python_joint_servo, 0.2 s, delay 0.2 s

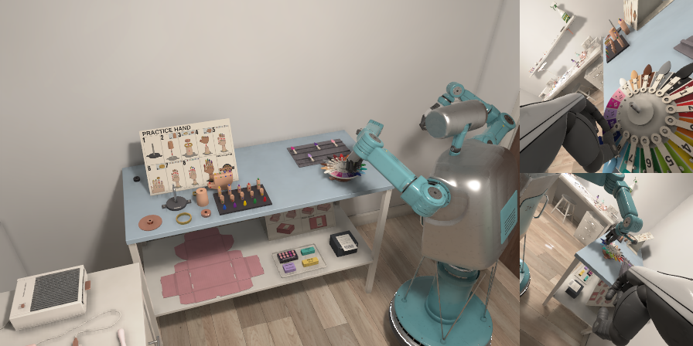R joints -15 83 65 121 119 -87 -24, 398 -357 165, 0 0 -100, 55 84 0, 8, tips 18 31 106, 18 64 108, 7 43 74. L joints 129 -1 -113 78 104 -108 153, 542 62 66, -5 0 -100, -12 -99 0, 0, tips 17 -35 107, 19 -54 108, 6 -44 69. Torso joints 132. Base. Camera -267 1519 1221, 57 -58 -58, -73 -69 -2
right.servo_j([-0.259, 1.452, 1.142, 2.111, 2.077, -1.521, -0.413])
right.gripper.move(0.008)
right.move_thumb(0.018, 0.031, 0.106)
right.move_index(0.018, 0.064, 0.108)
right.move_middle(0.007, 0.043, 0.074)
left.servo_j([2.260, -0.024, -1.969, 1.362, 1.808, -1.884, 2.667])
left.gripper.move(0.000)
left.move_thumb(0.017, -0.035, 0.107)
left.move_index(0.019, -0.054, 0.108)
left.move_middle(0.006, -0.044, 0.069)
torso.move(0.132)
base.move(0.000, 0.000, 0.000)

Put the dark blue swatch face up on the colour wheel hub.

right.gripper.move(0.007)
left.servo_j([2.234, -0.027, -1.945, 1.353, 1.773, -1.905, 2.678])
left.move_thumb(0.018, -0.038, 0.105)
left.move_index(0.019, -0.051, 0.107)
